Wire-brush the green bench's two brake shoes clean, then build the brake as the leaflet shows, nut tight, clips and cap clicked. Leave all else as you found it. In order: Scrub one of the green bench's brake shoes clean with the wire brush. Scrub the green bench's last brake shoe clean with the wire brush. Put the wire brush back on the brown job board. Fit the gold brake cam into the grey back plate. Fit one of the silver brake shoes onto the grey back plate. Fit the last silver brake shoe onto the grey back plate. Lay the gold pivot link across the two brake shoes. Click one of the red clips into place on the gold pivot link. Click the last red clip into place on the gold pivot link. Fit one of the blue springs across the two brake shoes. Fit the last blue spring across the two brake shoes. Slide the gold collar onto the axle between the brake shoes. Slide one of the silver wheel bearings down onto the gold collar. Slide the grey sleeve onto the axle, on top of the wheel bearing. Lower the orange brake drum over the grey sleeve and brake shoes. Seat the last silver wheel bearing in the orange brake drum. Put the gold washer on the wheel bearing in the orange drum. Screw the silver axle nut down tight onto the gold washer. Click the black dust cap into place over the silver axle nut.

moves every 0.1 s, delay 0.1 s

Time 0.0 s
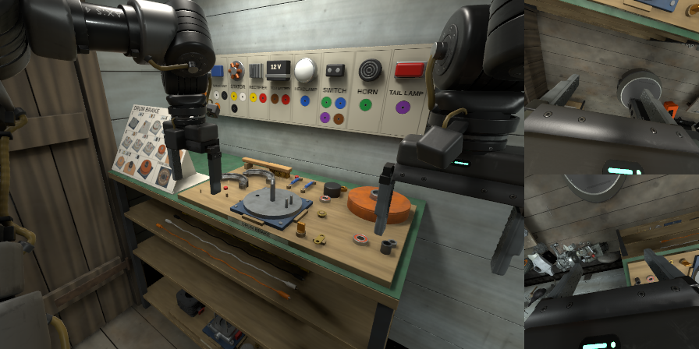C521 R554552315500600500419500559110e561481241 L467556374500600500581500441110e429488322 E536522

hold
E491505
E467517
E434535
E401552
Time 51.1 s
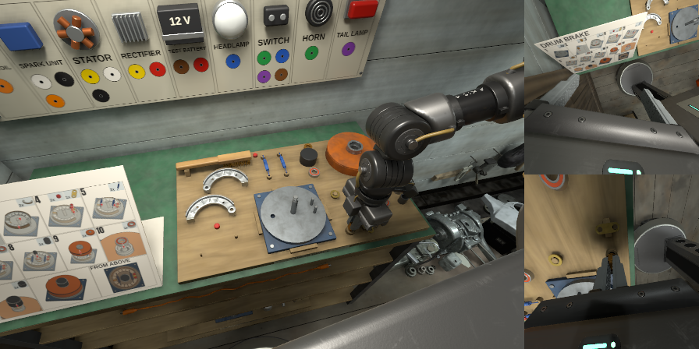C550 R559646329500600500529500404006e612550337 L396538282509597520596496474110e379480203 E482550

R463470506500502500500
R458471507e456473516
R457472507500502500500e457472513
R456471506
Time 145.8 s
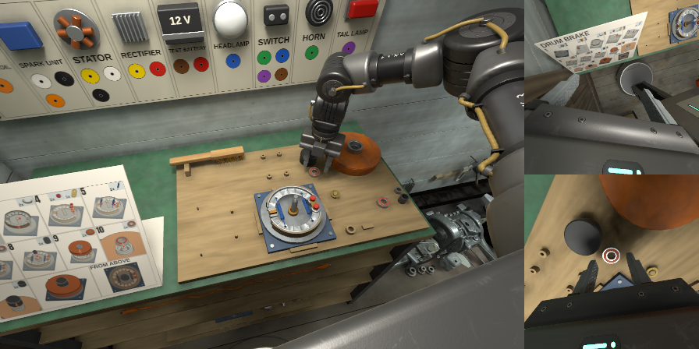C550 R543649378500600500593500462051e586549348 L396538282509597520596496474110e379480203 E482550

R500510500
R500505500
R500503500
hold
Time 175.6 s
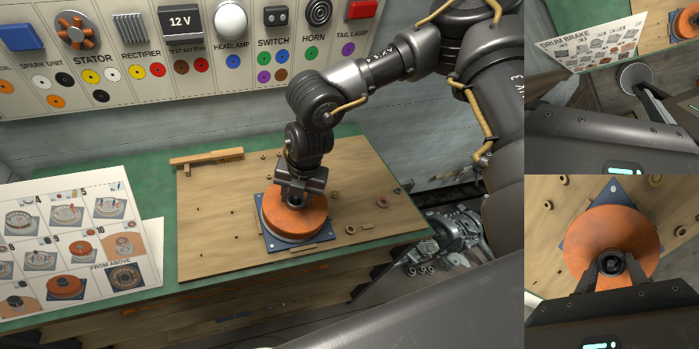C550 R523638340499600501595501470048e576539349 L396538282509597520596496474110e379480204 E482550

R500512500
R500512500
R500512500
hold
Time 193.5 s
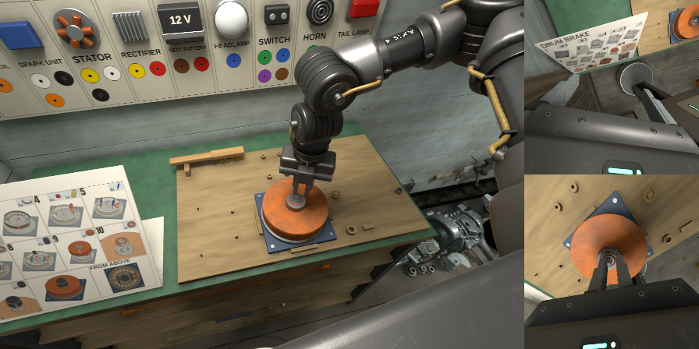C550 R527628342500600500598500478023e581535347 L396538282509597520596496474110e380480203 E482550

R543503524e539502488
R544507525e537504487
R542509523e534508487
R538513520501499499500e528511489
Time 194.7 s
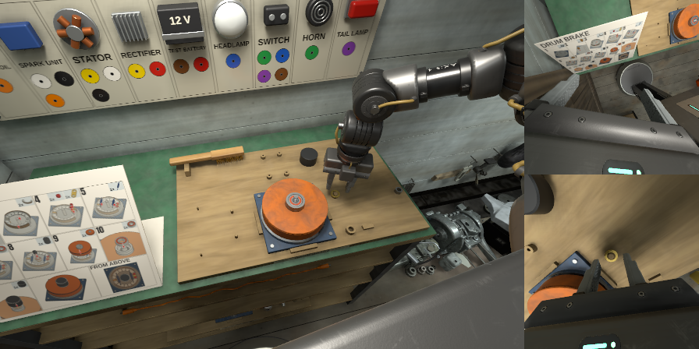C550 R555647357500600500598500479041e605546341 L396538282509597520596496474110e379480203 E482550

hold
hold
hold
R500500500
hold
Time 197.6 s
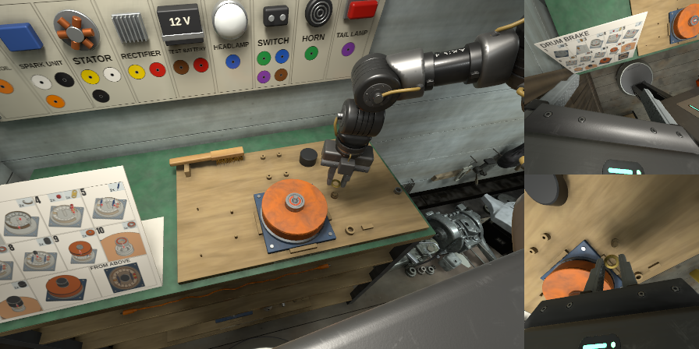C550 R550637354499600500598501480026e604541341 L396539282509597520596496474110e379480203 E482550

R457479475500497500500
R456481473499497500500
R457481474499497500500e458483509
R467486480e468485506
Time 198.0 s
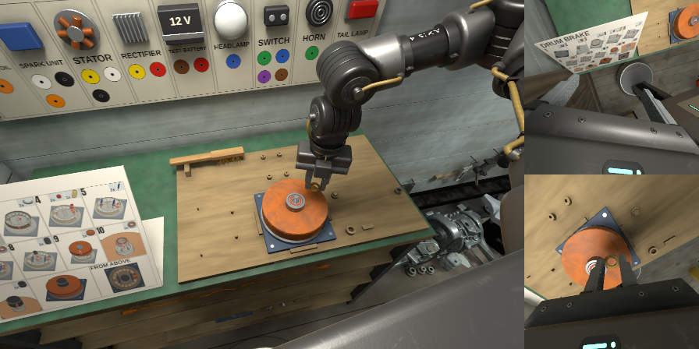C550 R532627344500600500599500484026e590535345 L396539282509597520596496474110e379480203 E482550

R478491486500498501500
R486495492
R491499495
R495500497
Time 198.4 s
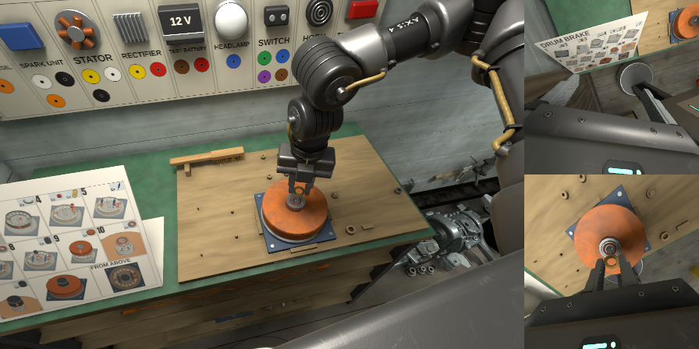C550 R523624338499600500599501486026e579530347 L396539282509597520596496474110e379480203 E482550

hold
hold
hold
hold
hold
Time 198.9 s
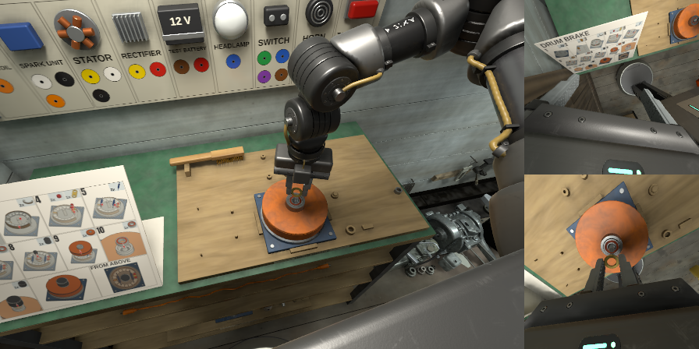C550 R522624338499600500599501486026e578530347 L396539282509597520596496474110e379480203 E482550

hold
hold
R501507503500500499500
R502514506
R502517506
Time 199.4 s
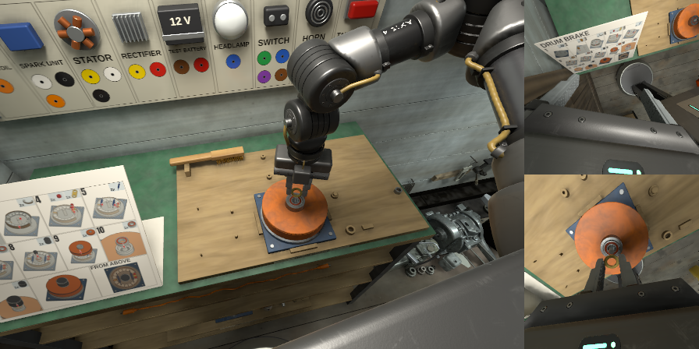C550 R523626339500600500599500486026e578531348 L396539282509597520596496474110e379480203 E482550

R502516503
R501514501
R500513500
R500510500
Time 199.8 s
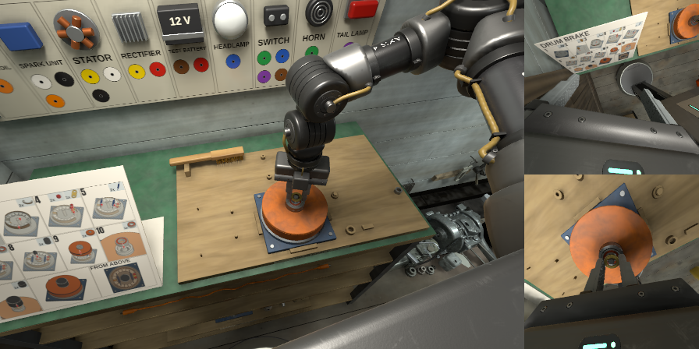C550 R523632340500600500599500486026e577536348 L396539282509597520596496474110e379480203 E482550

R500508500
R500505500
hold
R500501500
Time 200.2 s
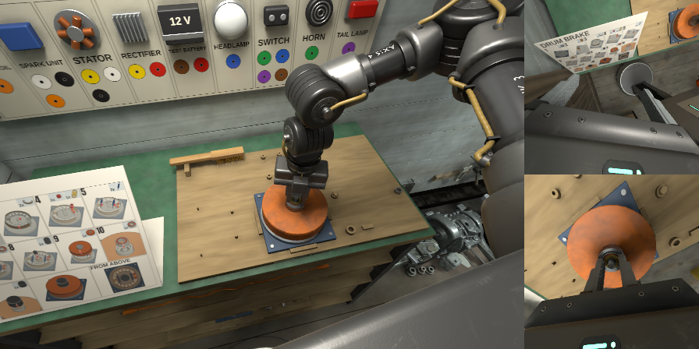C550 R523635340500600500599500486026e577539349 L396539282509597520596496474110e379480203 E482550

hold
hold
hold
R500501500500500500510
R500501500500500500507
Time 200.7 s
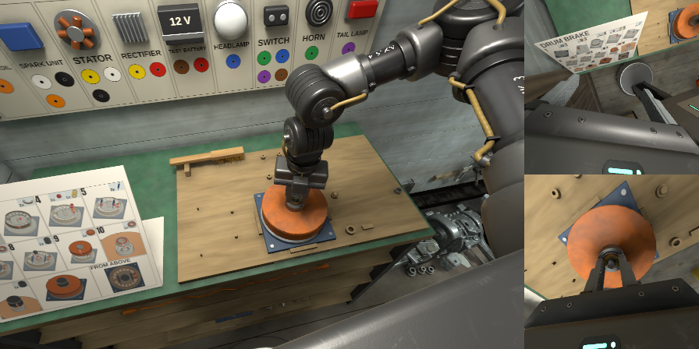C550 R523635340500600500599500486026e577539349 L396539282509597520596496474110e379481203 E482550

hold
hold
hold
R500500500
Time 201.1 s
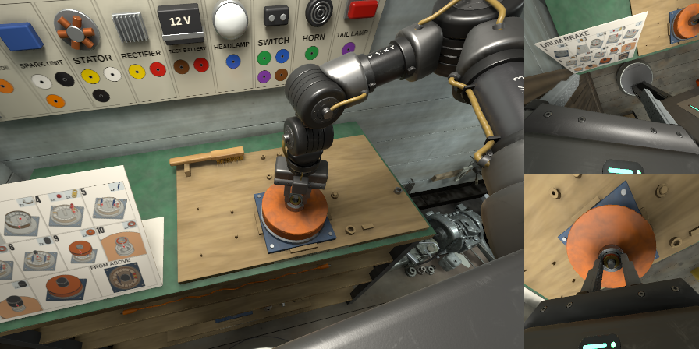C550 R523635340500600500599500486033e577539349 L396539282509597520596496474110e379480203 E482550

hold
hold
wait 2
R500489500
R503478501500499500500
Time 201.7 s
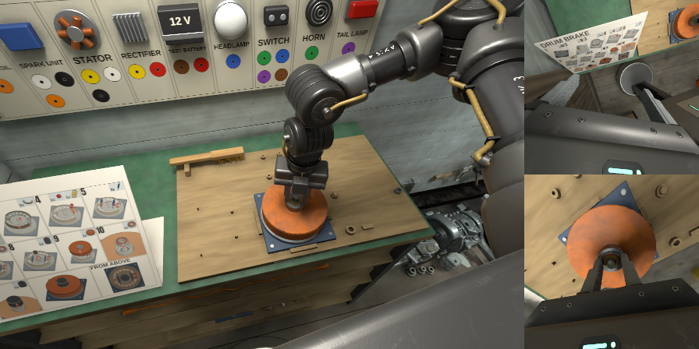C550 R523635340500600500599500486033e577539349 L396539282509597520596496474110e379480203 E482550

R515479504500492500500e517481493
R530487507500484499503
R542496510500478500500
R548504513500475500500
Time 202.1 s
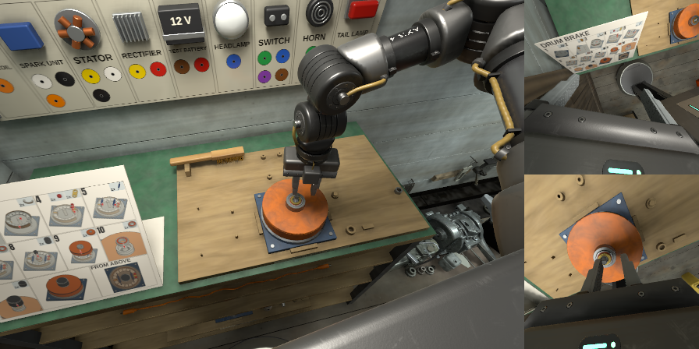C550 R530628342501600500600499498035e584533347 L396539282509597520596496474110e379480203 E482550

R551507514500474500500
R551506514500474499500
R550506513500474500500e543505478
R550506513500473500500
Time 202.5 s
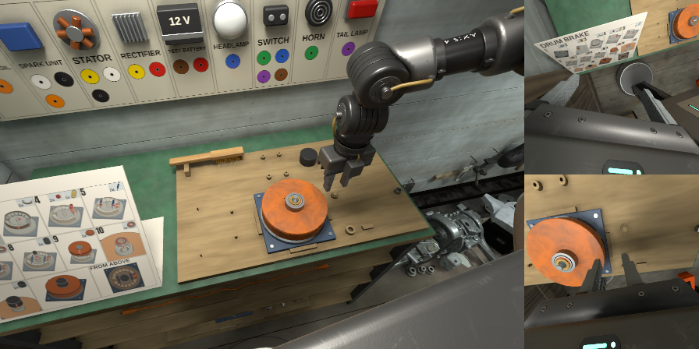C550 R550630347500600500594500535036e605536339 L396538282509597520596496474110e379480203 E482550

R550506513500473500500
R551506513501473499500
R551507514501473499500
R550507514500473499500
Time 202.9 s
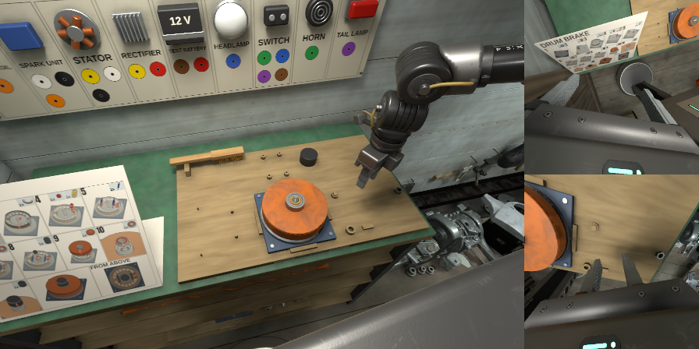C550 R572632353500600500573500568036e622539329 L396538282509597520596496474110e379480203 E482550

R549506513500473500500e523505478
R548507513500474500500
R541513511501478499500
R534520509501482499500e511517490
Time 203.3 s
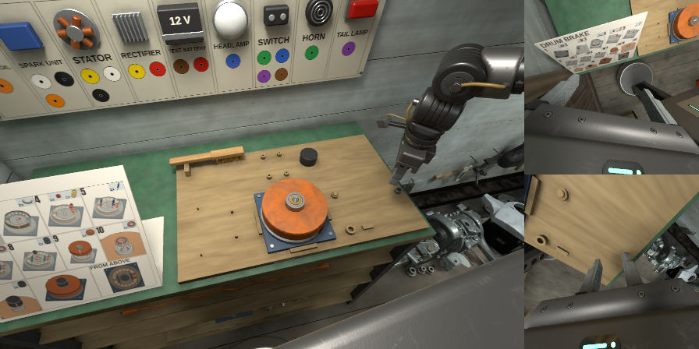C550 R593635359500600500542500591036e632542319 L396538282509597520596496474110e379480203 E482550

R519524505500489500500
R507524502
R500517501
R499509500e500508501
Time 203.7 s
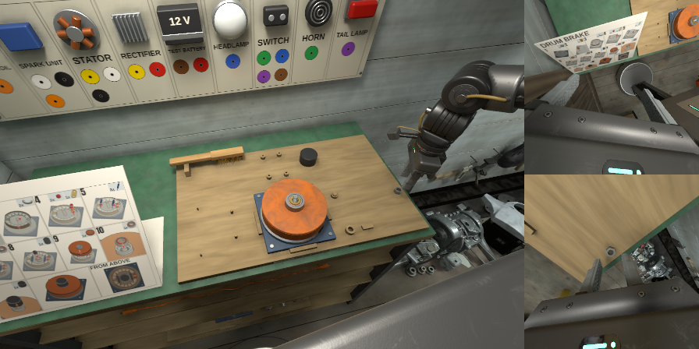C550 R602645361500600500526500597036e634548317 L396538282509597520596496474110e379480203 E482550

hold
R500501499
hold
hold
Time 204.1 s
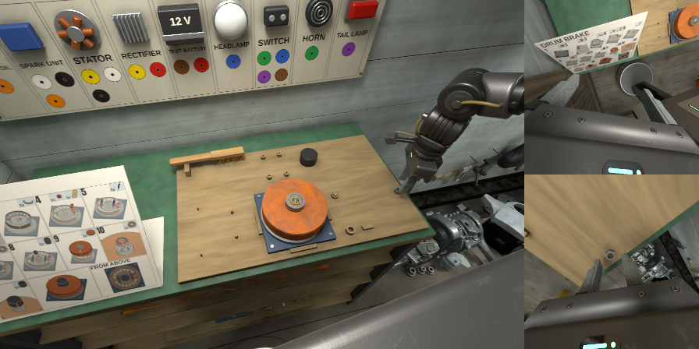C550 R602647361500600500526500597036e635550318 L396539282509597520596496474110e379481203 E482550

hold
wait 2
R500504499
R500509499
R499513499500501500500
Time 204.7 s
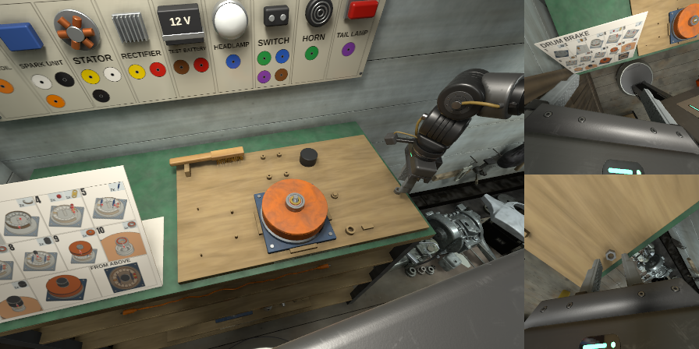C550 R602648361500600500526500597036e634550318 L396539282509597520596496474110e379481203 E482550

R499514499
R499511500
R500508500
R500504500e499507501
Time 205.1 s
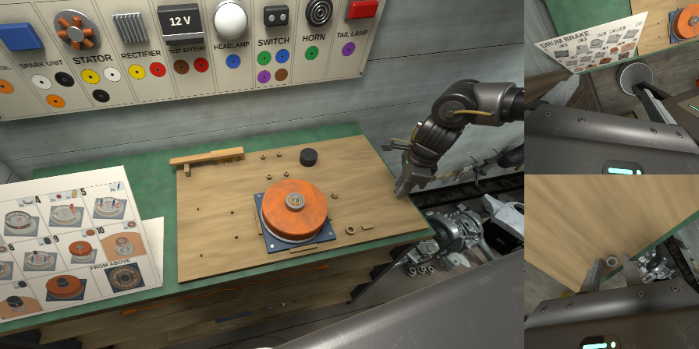C550 R602653361500600500527500596036e633552319 L396539282509597520596496474110e379481203 E482550

R501502500e501506498
R501501500e502506499
Re501502500
hold
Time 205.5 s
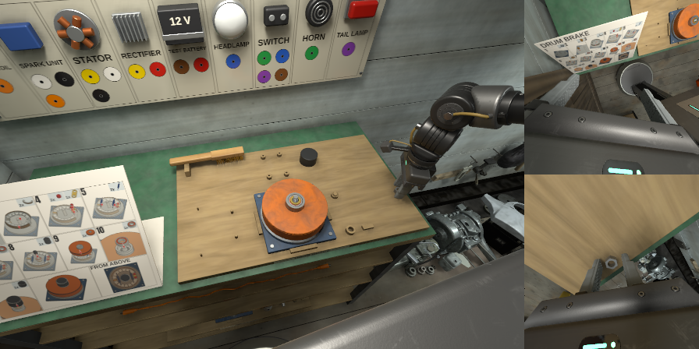C550 R602655361500600500527500596036e634554319 L396539282509597520596496474110e379480203 E482550

hold
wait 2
R500500500500500500464
hold
hold
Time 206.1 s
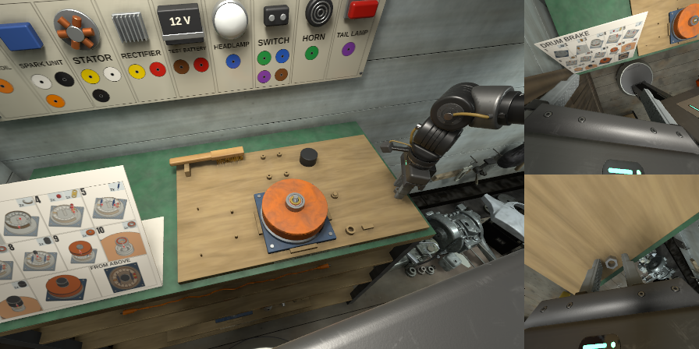C550 R602655361500600500527500596036e634554319 L396539282509597520596496474110e379480203 E482550

hold
hold
hold
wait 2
R494490498500498500500
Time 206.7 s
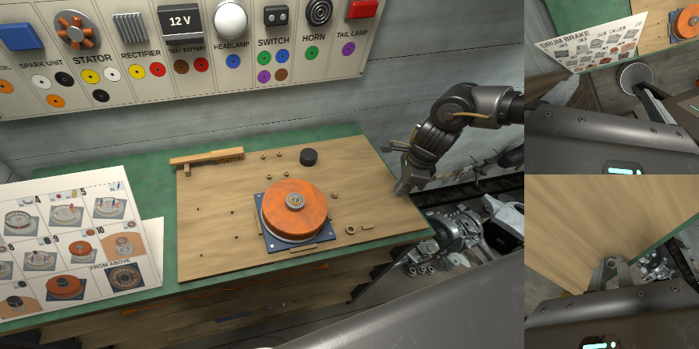C550 R602655361500600500527500596018e634554319 L396539282509597520596496474110e379480203 E482550

R486481496500494500500
R474480494500485500500
R463482491500476499500
R456483489500471499500
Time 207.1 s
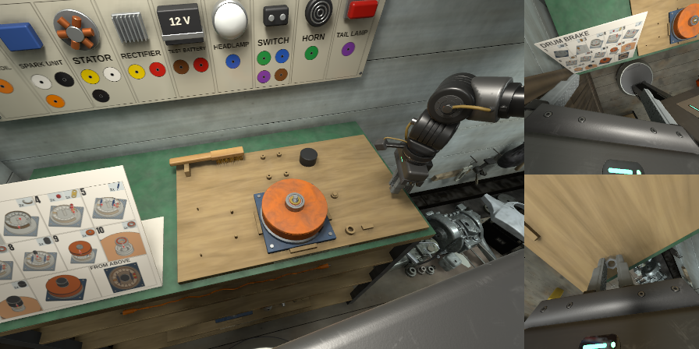C550 R594648359500600501512499599018e633552319 L396538282509597520596496474110e379480203 E482550

R453484488499470500500
R453484488499471500500
R453484488499471500500e473487523
R453484488500471501500e470486522
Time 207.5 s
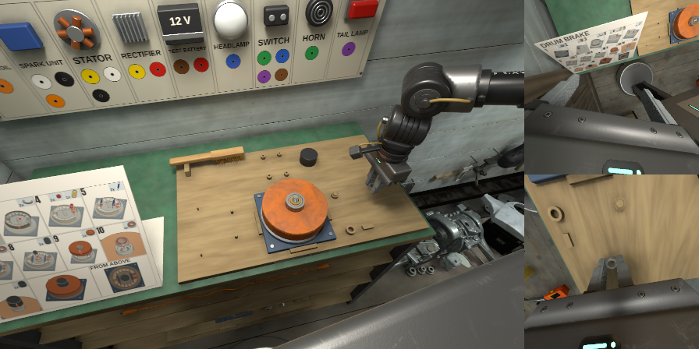C550 R574641354501600501468500595018e625549327 L396539282509597520596496474110e379480203 E482550

R452483488500471501500
R453483487500471500500
R453483488500470500500
R453484488499471500500e455476519
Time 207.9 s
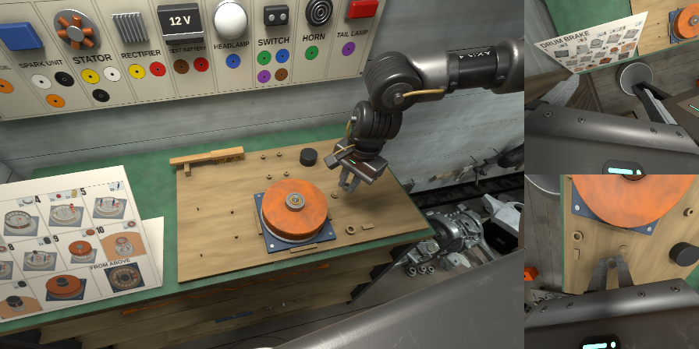C550 R554634348500600501431499572018e611543337 L396538282509597520596496474110e379480203 E482550

R453484488499471500500e453473517
R453483488500471500500e453479514
R454484488500472500500e455484511
R462487490500477500500
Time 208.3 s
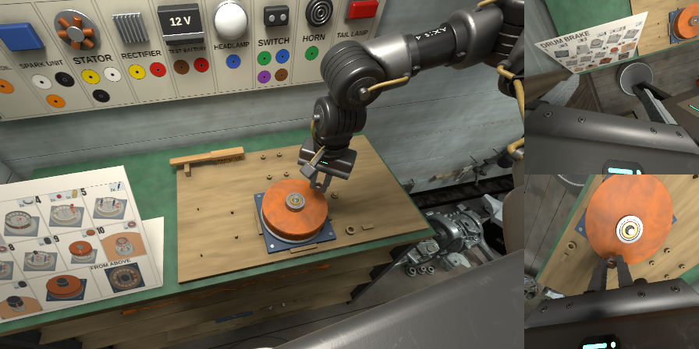C550 R534627343500600501407500536018e592534344 L396539282509597520596496474110e379480203 E482550

R473490493500483501500
R484495496500490501500
R492497498500495500500
hold
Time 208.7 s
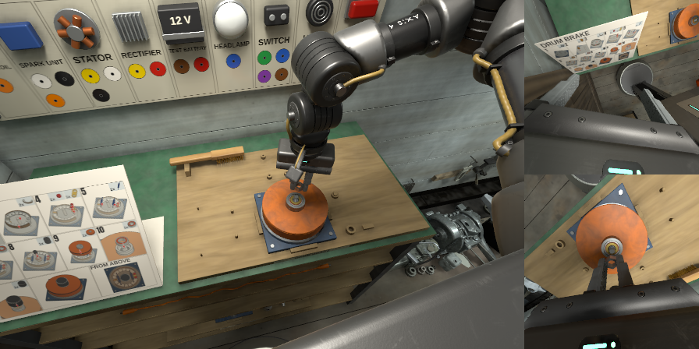C550 R523623341500600501401500515018e579530347 L396538282509597520596496474110e379480203 E482550

R500500500500499500500
R500500500
hold
hold
hold
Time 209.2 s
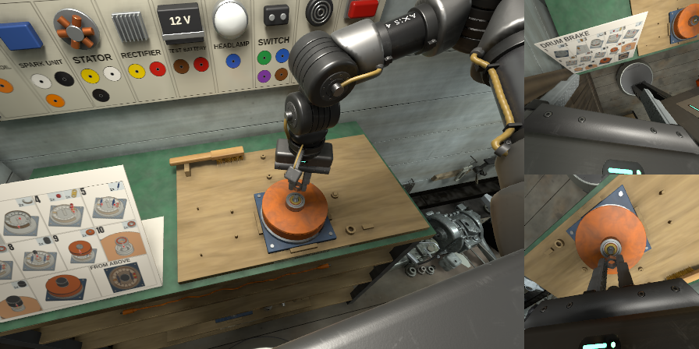C550 R523623341500600501401500513018e578529347 L396538282509597520596496474110e379480203 E482550

hold
R500508499499500500500
R500516497
R501518498
R500515499
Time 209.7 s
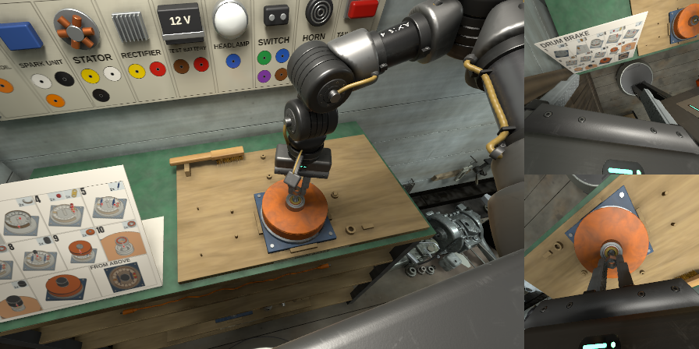C550 R523627340500600500401500513018e578532348 L396538282509597520596496474110e379480203 E482550

R500512500
R500508500
R500505500
hold
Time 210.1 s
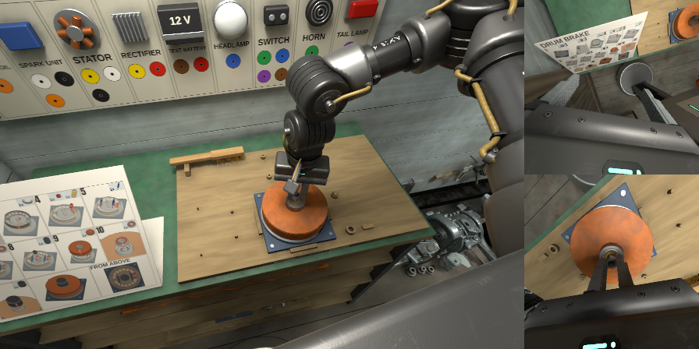C550 R523632340500600500401500513018e577536349 L396538282509597520596496474110e379480203 E482550

R500502500
hold
hold
R500502500500525500500
R500502500500549500500
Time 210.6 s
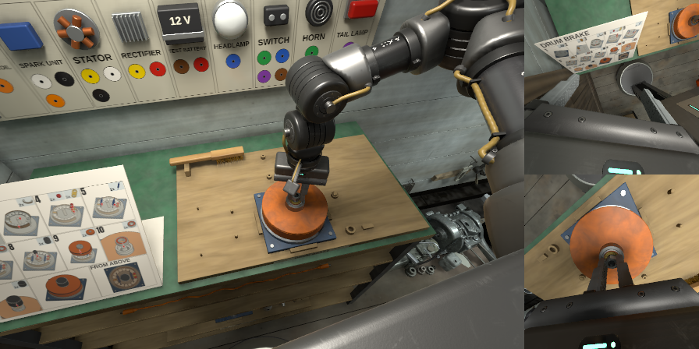C550 R523632340500600500401500517018e577536349 L396538282509597520596496474110e379480203 E482550

R500502500500558500500e502503501
R500502500500560501500
R500502500500560501500
R500501500500560501500e501503500
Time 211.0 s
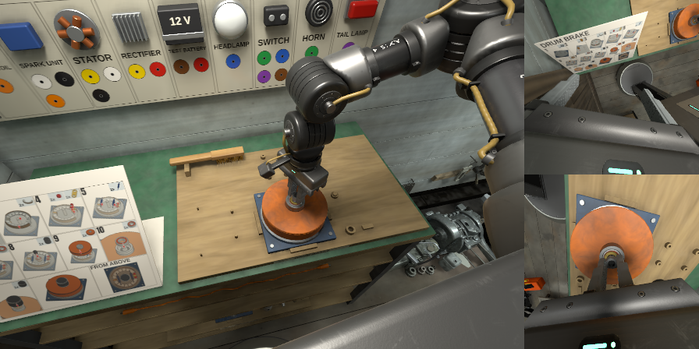C550 R523632340500600500447500585018e578538349 L396538282509597520596496474110e379480203 E482550

R500501500500560501500
R500501500500560501500
R500501500500559501500
R500501500500560501500e498493499
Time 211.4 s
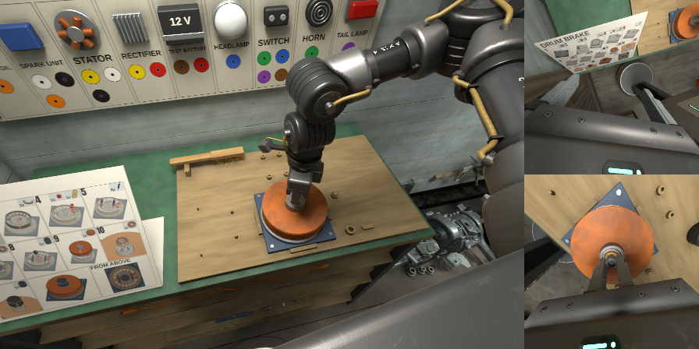C550 R523632340500600500532500595018e578540349 L396539282509597520596496474110e379481203 E482550

R500501500500560500500e495488499
R500501500500560500500
R500501500500558500500
R500501500500559501500
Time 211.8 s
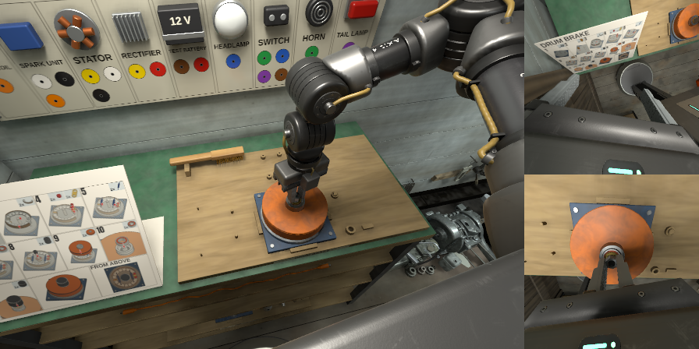C550 R523632340500600501593500536018e577537349 L396538282509597520596496474110e379480203 E482550

R500501500500560501500e501502500
R500501500500560500500
R500501500500558500500
R500501500500558501500e501500500
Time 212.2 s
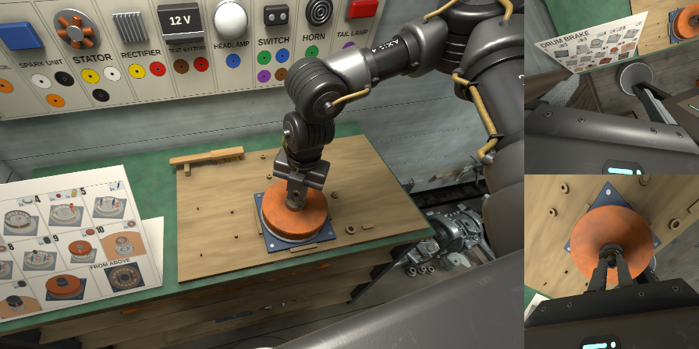C550 R523632340501600501588500452018e577538349 L396538282509597520596496474110e379480203 E482550

R500501500500560501500e498492499
R500501500500559500500
R500501500500560500500e499500500
R500500500500560501500
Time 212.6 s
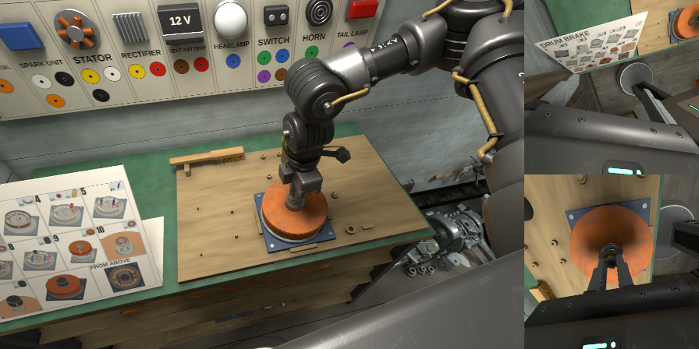C550 R523632340501600500520500402018e576537349 L396538282509597520596496474110e379480203 E482550

R500500500500559501500
R500500500500556501500e502503500
R500500500500535501500
hold
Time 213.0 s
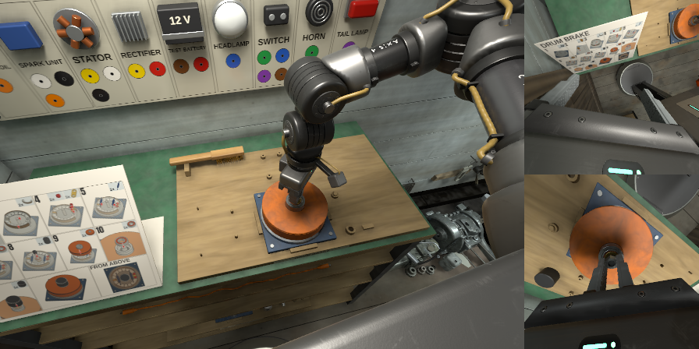C550 R523632340501600500442500418018e577538349 L396538282509597520596496474110e379480203 E482550

hold
hold
R500500500500500500510
R500500500500500500509
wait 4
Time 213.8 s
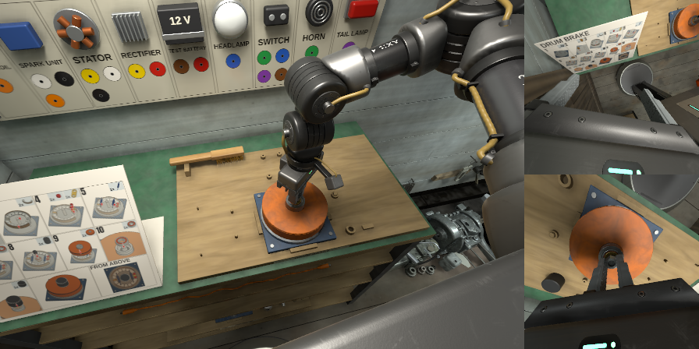C550 R523632340501600500439500421018e577538349 L396538282509597520596496474110e379480203 E482550

hold
hold
R500500500500487500500
R500500500500464500500
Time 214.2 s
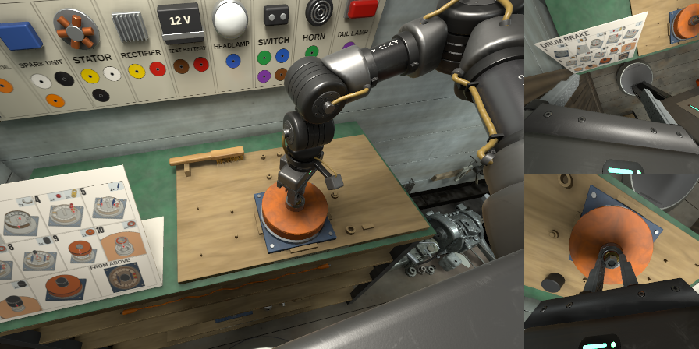C550 R523632340501600500440500420027e577538349 L396538282509597520596496474110e379480203 E482550

R500500500500447500500e500496500
R501500500500442500500
R500500500500441500500
R500500500500440500500e497496499
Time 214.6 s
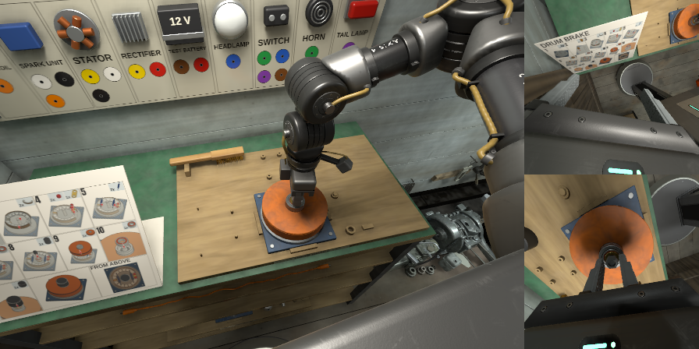C550 R523632340500600500512500401027e577538349 L396539282509597520596496474110e379480203 E482550

R500500500500441500500
R500500500500441500500
R500500500500440500500
R500500500501441500500e497494499
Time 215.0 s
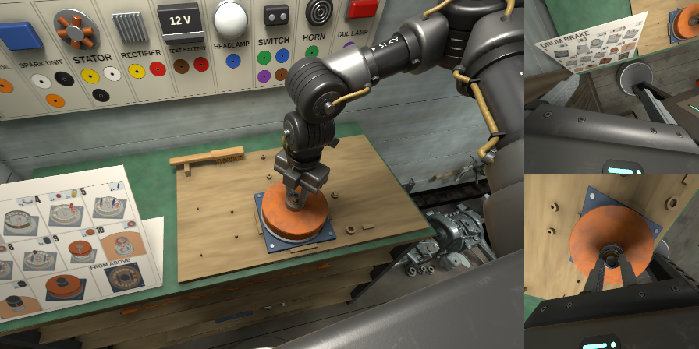C550 R523632340500600500584500445027e577536349 L396538282509597520596496474110e379480203 E482550

R500500500501441500500
R500499499500440500500
R500500499500441500500
R500500500500442500500e500496500
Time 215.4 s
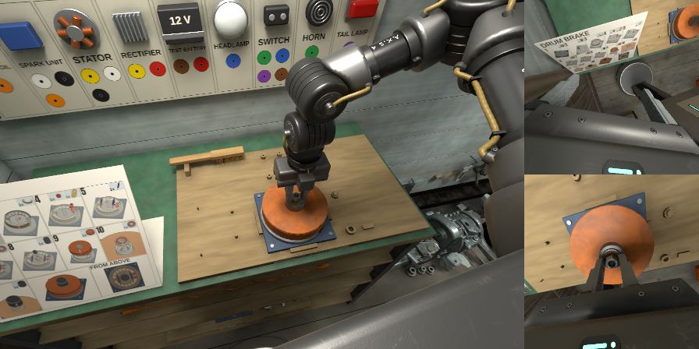C550 R523632340500600500596500529027e576535348 L396538282509597520596496474110e379480203 E482550

R500500500500441500500
R500500500500441500500
R500500500500440500500e499496499
R500500500500441500500
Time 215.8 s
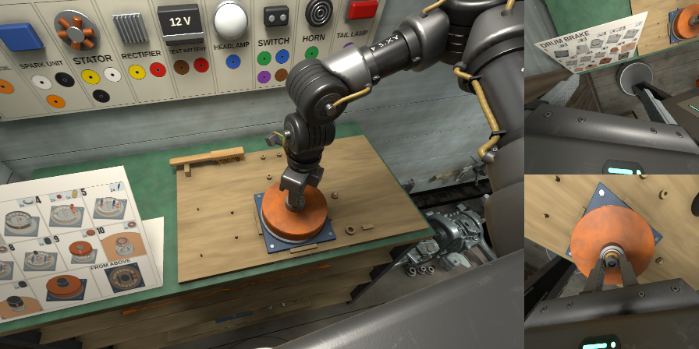C550 R523633340500600500540500592027e576534348 L396539282509597520596496474110e379481203 E482550

R500499500500441500500
R501500500500441500500e498495499
R500500500500440500500
R500500500500440500500
